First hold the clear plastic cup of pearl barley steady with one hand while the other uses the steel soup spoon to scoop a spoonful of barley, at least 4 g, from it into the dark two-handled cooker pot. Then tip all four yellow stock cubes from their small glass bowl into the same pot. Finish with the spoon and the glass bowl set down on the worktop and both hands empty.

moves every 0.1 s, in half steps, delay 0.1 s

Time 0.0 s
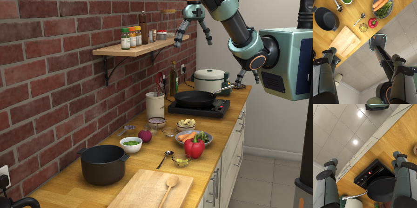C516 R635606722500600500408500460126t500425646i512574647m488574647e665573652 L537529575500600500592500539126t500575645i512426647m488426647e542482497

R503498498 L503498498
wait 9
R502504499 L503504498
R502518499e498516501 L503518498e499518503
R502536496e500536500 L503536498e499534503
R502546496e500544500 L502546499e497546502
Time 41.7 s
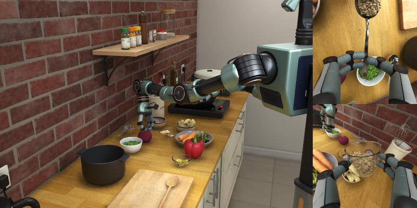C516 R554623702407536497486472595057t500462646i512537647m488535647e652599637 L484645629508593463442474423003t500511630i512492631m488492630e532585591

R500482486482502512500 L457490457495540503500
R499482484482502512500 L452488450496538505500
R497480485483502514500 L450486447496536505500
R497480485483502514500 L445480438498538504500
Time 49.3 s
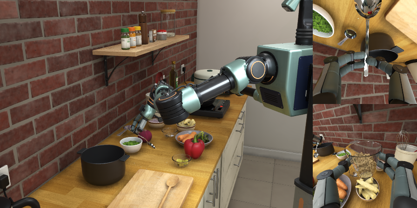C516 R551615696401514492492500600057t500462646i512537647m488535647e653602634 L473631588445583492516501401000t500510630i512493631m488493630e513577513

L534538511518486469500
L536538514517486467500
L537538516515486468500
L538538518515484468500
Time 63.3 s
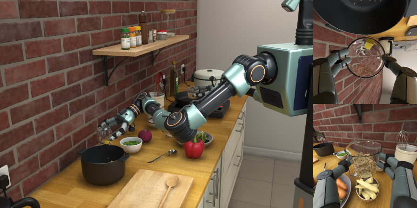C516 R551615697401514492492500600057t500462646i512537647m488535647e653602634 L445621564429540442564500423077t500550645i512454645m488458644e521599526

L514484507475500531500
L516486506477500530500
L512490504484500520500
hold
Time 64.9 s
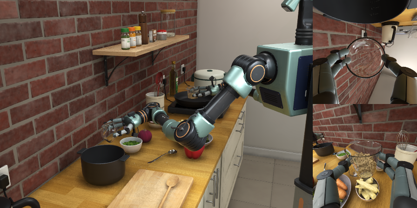C516 R551615697401514492492500600057t500462646i512537647m488535647e653602634 L450620566421518441560499420077t500550645i512454645m488458644e531610530

L564522498516522473500
L568524501516522473500
L572528503514520471500
L577530504514518467500
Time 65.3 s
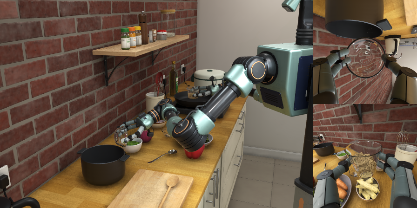C516 R552615696401514492492500600057t500462646i512537647m488535647e653602634 L463625567418540458545499411077t500550645i512454645m488458644e528603515

L582530503514516467500
L586530503513514465500
L588532502510514464500
L593532503511512462500
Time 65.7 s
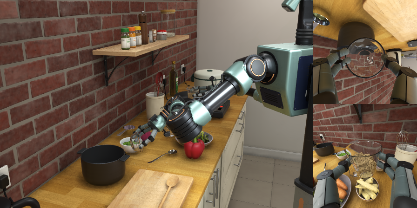C516 R551615696401514492492500600057t500462646i512537647m488535647e653601634 L480633569426561472534498406077t500550645i512454645m488458644e523591507

L592532501509510463500
L590532502508508461500
L590532502505508461500
L590528502505506461500
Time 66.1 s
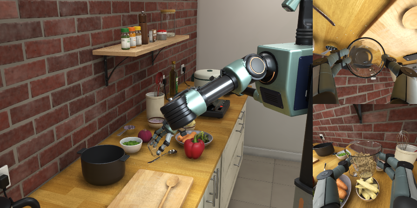C516 R551615696401514492492500600057t500462646i512537647m488535647e653601634 L499641570443580481525495403077t500550645i512454645m488458644e517579504

L589526501505506461500
L589524501504506459500
L584522499502506460500
L582516501499506460500
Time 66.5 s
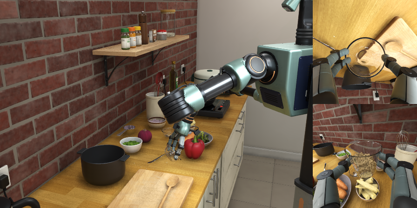C516 R551615696401514492492500600057t500462646i512537647m488535647e653601634 L518647571467593486519492402077t500550645i512454645m488458644e515574505

L577510499498506461500
L572500500498506461500
L565490500496504462500
L557478506493504461500
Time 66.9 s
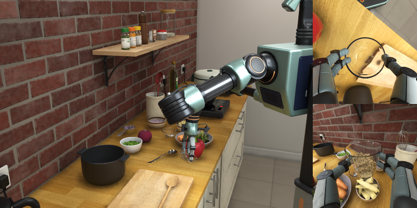C516 R551615696401514492492500600057t500462646i512537647m488535647e653601634 L534649571494599486511487402077t500550645i512454645m488458644e516574505

L545466511493504461500
L522450519493502464500
L500438529493500464500
L467440541498496465500
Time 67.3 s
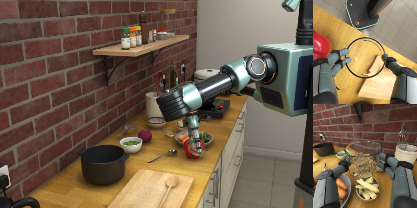C516 R551615696401514492492500600057t500462646i512537647m488535647e653601634 L542641574520596481505480402077t500550645i512454645m488458644e514573508

L440456547506492465500
L425492543514488471500
L429532531523484477500
L448570516528482484500
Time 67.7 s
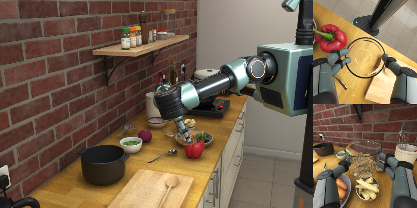C516 R551615697401514492492500600057t500462646i512537647m488535647e653602634 L529636584543590489507485401077t500550645i512454645m488458644e512572512

L470590506528482491500
L488582501519486497500
L499560498
L504548499
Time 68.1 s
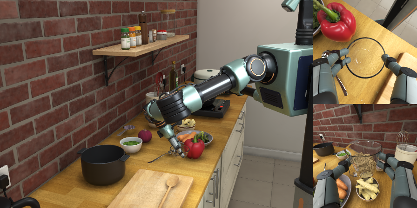C516 R551615696401514492492500600057t500462646i512537647m488535647e653602634 L523652586549587508517500401077t500550645i512454645m488458644e514575508

L504544499
L503534498
L503524498
L503516498
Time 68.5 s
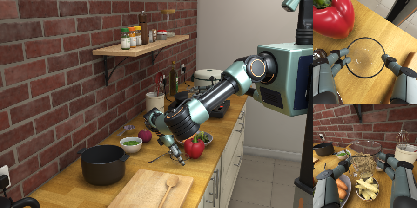C516 R551615697401514492492500600057t500462646i512537647m488535647e653602634 L523661586549587508517500401077t500550645i512454645m488458644e521589509

L503514498
L503508498
hold
hold
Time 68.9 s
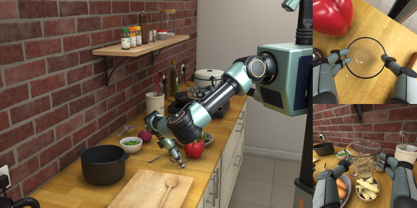C516 R551615696401514492492500600057t500462646i512537647m488535647e653602634 L523664586549587508517500401075t500549645i512455645m488459644e523593509

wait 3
L499498498
hold
L499496498
hold
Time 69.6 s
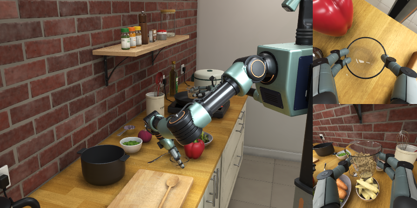C516 R551615696401514492492500600057t500462646i512537647m488535647e653602634 L523664586548587508517500401075t500549645i512454645m488459644e523593509

hold
L503498498t500488499i500512499m500509499
Lt500496500i500505500m500504500
Lt500501500i500499501m500499501
Lt500502500i500498501m500498502
Lt500503500i500497501m500497502
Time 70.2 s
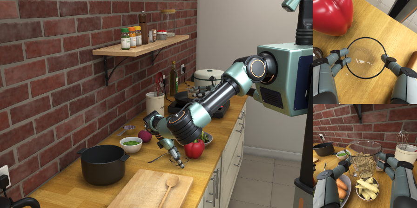C516 R551615696401514492492500600057t500462646i512537647m488535647e653602634 L523664586548587508517500401077t500550645i512454645m488458645e523593509

Lt500504500i500496500m500496501
Lt500512500i500489500m500487500
Lt500510500i500491500m500488500
Lt500505500m500491500
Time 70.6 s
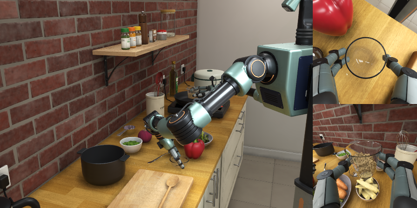C516 R551615696401514492492500600057t500462646i512537647m488535647e653602634 L523664586548587508517500401089t500556645i512448646m488452647e523593509

Lt500499500m500496500
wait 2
L502496499
L499488498
L493478497
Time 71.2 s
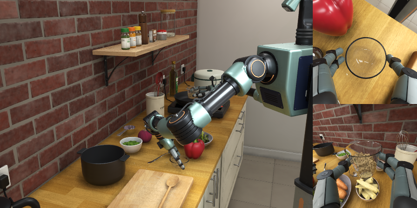C516 R551615696401514492492500600057t500462646i512537647m488535647e653602634 L523664586549587508517500401100t500559645i512442646m488443647e523593509

L488468496
L484458494
L481448493
L478442500t500495500i500504500m500503500
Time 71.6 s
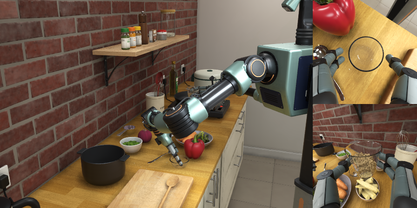C516 R551615696401514492492500600057t500462646i512537647m488535647e653602634 L520658586548587508517500401100t500559645i512442646m488443647e519586509

L480448535506490501500t500493500i500506500m500505500
L483456576511478502500i500506500m500505500
L488464597511472502500i500505500m500505500
L489466603511470502500
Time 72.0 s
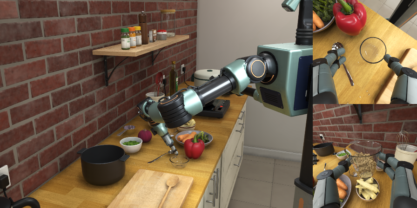C516 R551615696401514492492500600057t500462646i512537647m488535647e653602634 L515648593547587515524504403090t500553645i512447646m488447647e515581511

L495466604510470501500
L501464603510472501500t500501500i500502500m500502500
L510460602510474501500t500495501i500506501m500506501
L519456600508472502500t500499500i500501500m500501500
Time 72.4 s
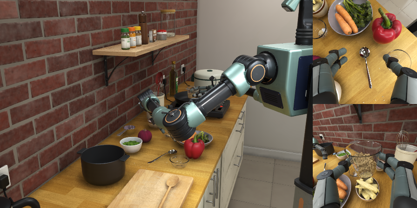C516 R551615697401514492492500600057t500462646i512537647m488535647e653602634 L513641616542586530544510411086t500553645i512450646m488450646e520597525

L527454595506472501500t500499500i500499500m500499500
L534450595506472498500
L539446592506474498500
L544444588504474499500
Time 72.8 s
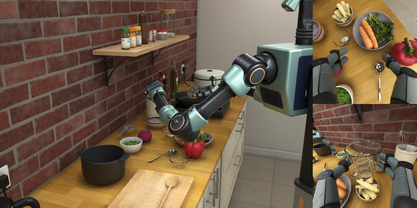C516 R551615697401514492492500600057t500462646i512537647m488535647e653602634 L517632637535584542561514422083t500551645i512451646m488451647e526607542

L547442584502474499500
L550440582502474499500
L553438580503474498500
L554438574503474498500
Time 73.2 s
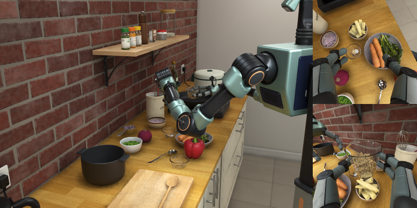C516 R551615697401514492492500600057t500462646i512537647m488535647e653602634 L526620656527583549575514435084t500551645i512451646m488450647e536611563

L556434573501472497500
L556432573501472497500
L558432572501472497500
L557436568501472497500
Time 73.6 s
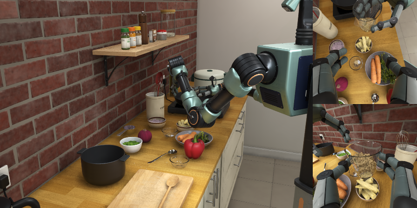C516 R551615697401514492492500600057t500462646i512537647m488535647e653602634 L536607672519582555586513451084t500551645i512451646m488450647e550609583

L552444557502476499500
L540456543500480500500
L533462535500482500500
L529468529500484500500
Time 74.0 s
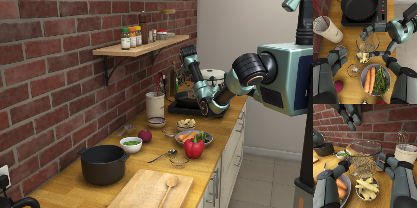C516 R552615697401514492492500600057t500462646i512537647m488535647e653602634 L546596685510581557594511467084t500551645i512451646m488450647e563602598

L519480518502490499500
hold
hold
L499498496500500500500
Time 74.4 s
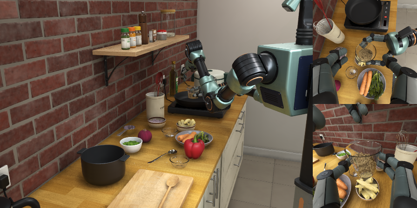C516 R552615697401514492492500600057t500462646i512537647m488535647e653602634 L550592690506581558596511474084t500551645i512451646m488450647e569599602

L501500497
L502516503
L504534507
L504542509
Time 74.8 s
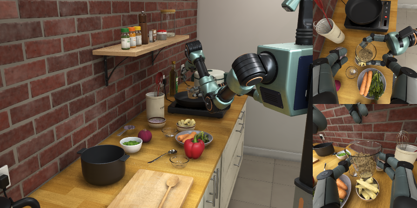C516 R552615697401514492492500600057t500462646i512537647m488535647e653602634 L550593690506581558596511474084t500551645i512451646m488450647e569599602

L504538509
L504532509
L504526509
L504524509
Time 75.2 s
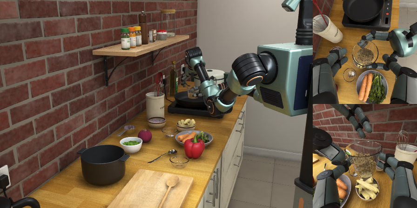C516 R552615697401514492492500600057t500462646i512537647m488535647e653602634 L550602693507581558596510474084t500551645i512451646m488450647e571602600

L504522509
L502520511
L503520508
L502512503
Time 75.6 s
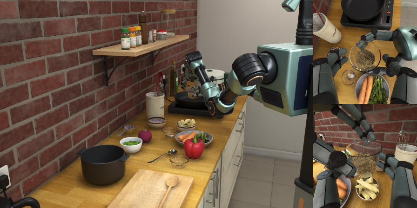C516 R552615697401514492492500600057t500462646i512537647m488535647e653602634 L551607695507581558596510474084t500551645i512451646m488450647e571603600

hold
L502498499
Lt500496500i500504500m500503500
Lt500490494i500512491m500512492
Lt500488492i500512490m500512491
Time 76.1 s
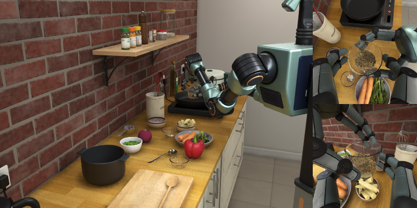C516 R552615697401514492492500600057t500462646i512537647m488535647e653602634 L551609696507581558596511474080t500549645i512453646m488452646e572604599

Lt500491492i500512486m500513486
Lt500496497i500500501m500504493
Lt500497501i500502502m500500502
Lt500492502i500505503m500501505
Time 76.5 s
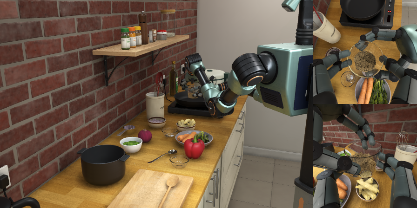C516 R552614696401514492492500600057t500461646i512536646m488534647e653602634 L551609696507581558596510474064t500542638i512460638m488463635e572604599

Lt500489500i500510499m500505503
Lm500507500
Lt500488497i500510497m500507498
hold
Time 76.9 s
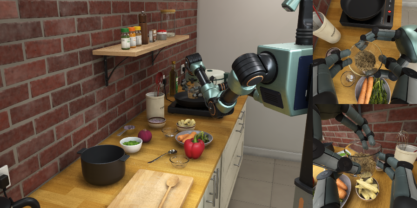C516 R552615697401514492492500600057t500461646i512536646m488534647e653602634 L551609696507581558596510474062t500541641i512461639m488463639e572604599

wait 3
L501494497
hold
hold
L501494497
hold
Rt500512498i500491499m500492499
Rt500505500i500497500m500497500
Rt500499500i500501500m500501500
Rt500498500i500502500m500502500
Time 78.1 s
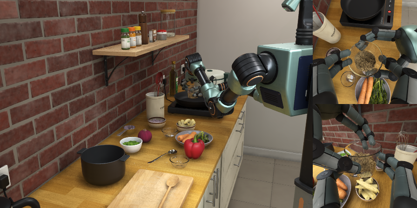C516 R551614697401514492492500600057t500461646i512536647m488535647e653602634 L551609696507581558596510474062t500541640i512461639m488463638e572603599

Rt500497500i500503500m500503500
Rt500496500i500504500m500504500
Rt500490500i500511500m500512500
Rt500490500i500512500m500513500
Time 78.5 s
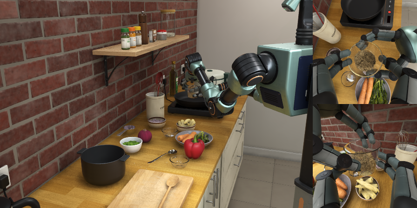C516 R552615697401514492492500600064t500458646i512539647m488538647e653602634 L551608696506581558596511474062t500541640i512461638m488463638e572603599

Ri500509500
hold
hold
hold
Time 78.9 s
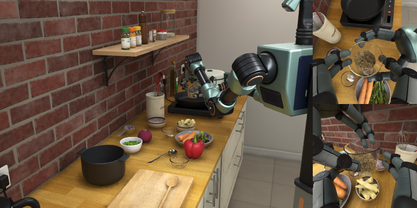C516 R552615697401514492492500600085t500448646i512551647m488550647e653602634 L551609696507581558596511474062t500540640i512461638m488463638e572603599

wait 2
L501496497
L501484497
L501470497
L502454496
L501444497
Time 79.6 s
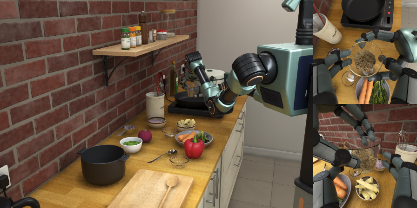C516 R552615697401514492492500600085t500448646i512551647m488550647e653602634 L550606696506581558596511474062t500540640i512461638m488463638e571602600

L489448495
L471468493
L449504488
L428532486
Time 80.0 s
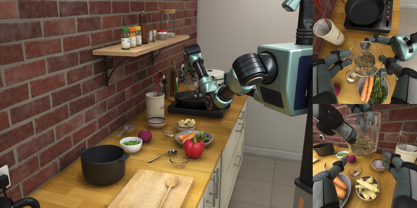C516 R552615697401514492492500600085t500448646i512551647m488550647e653602634 L548597696506581558596511474062t500540640i512461638m488463638e567598603

L416554482t500489497m500506500
L417556481500500500500
L419560479
L423556482
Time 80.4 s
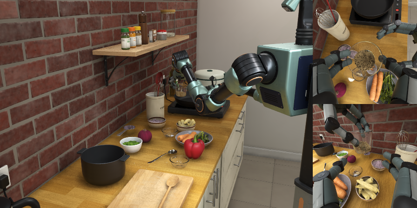C516 R551615697401514492492500600085t500448646i512551647m488550647e653602634 L531607693507582558596510474062t500540640i512461638m488463639e555600597

L425556481
L423558479
L423560479
L425558478
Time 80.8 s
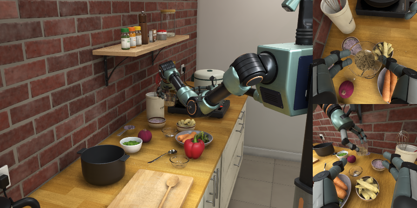C516 R552615697401514492492500600085t500448646i512551647m488550647e653602634 L515619689507582557596510474062t500540639i512461638m488463639e546601589

L427558477
L428562476
L435564478501498502500
L446564481
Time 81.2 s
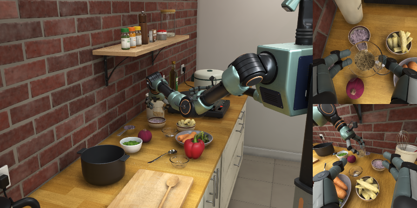C516 R551615697401514492492500600085t500448646i512551647m488550647e653602634 L498633684507582558596510474062t500540639i512461638m488463639e538599585

L469564489
L493560500
L506556508
L506554508
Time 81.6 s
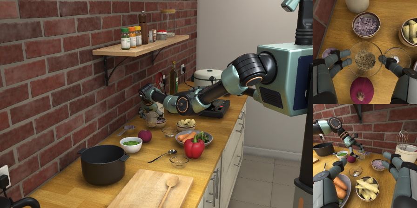C516 R551615696401514492492500600085t500448646i512551647m488550647e653602634 L490647682506581558596510475062t500540639i512461638m488463639e536597585

L505540504
L506528498
L504518495
L504516495
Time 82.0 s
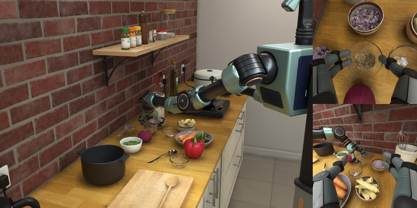C516 R551615697401514492492500600085t500448646i512551647m488550647e653602634 L491657684506581558596511475062t500540639i512461638m488463639e537594589

L503508498
hold
hold
hold
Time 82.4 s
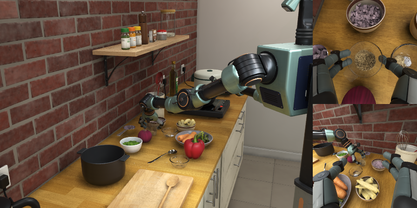C516 R551615697401514492492500600085t500448646i512551647m488550647e653602634 L490660684506581558596511475062t500540639i512461638m488463639e537592590

hold
hold
L506496494
L507496496
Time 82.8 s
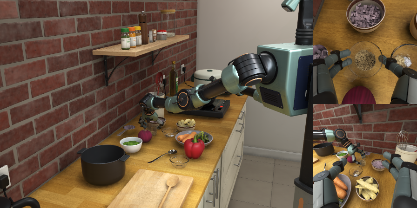C516 R551615697401514492492500600085t500448646i512551647m488550647e653602634 L490660684506581558596511475062t500540639i512461638m488463639e537592590

hold
L505494497
hold
hold
Lt500494499i500506499m500503500
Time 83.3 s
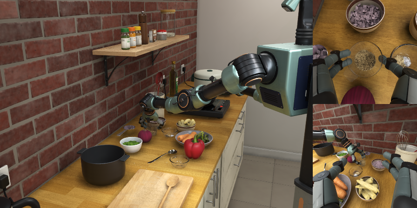C516 R551615697401514492492500600085t500448646i512551647m488550647e653602634 L491660684506581558596511475062t500540639i512461638m488463639e537593589

Lt500499500i500501500m500501500
Lt500501502i500499502m500499502
Lt500501503i500497504m500497504
Lt500502505i500497506m500497506
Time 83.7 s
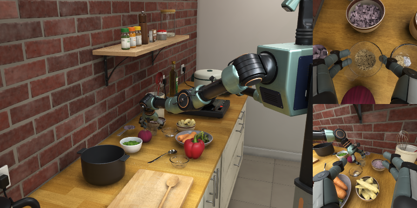C516 R551615697401514492492500600085t500448646i512551647m488550647e653602634 L491660684506581558596511475065t500543641i512459640m488461640e537593589

Lt500505505i500493506m500493506
Lt500507503i500494504m500493504
hold
L506490494t500502500
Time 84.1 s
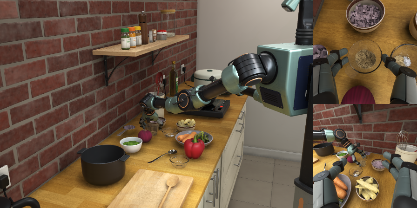C516 R551615697401514492492500600085t500448646i512551647m488550647e653602634 L491660684506581558596511475079t500549646i512452646m488453647e537593589

L504480488m500499500
L502472482
L502466482
L502464482i500501500
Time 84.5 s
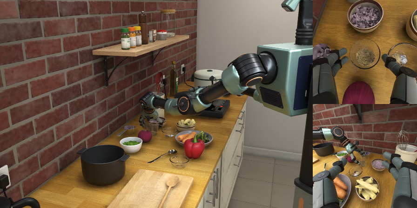C516 R551615697401514492492500600085t500448646i512551647m488550647e653602634 L491656682506581558596511475081t500549646i512451646m488452647e537597586

L501460480
L501448476
L500434471
L499424467
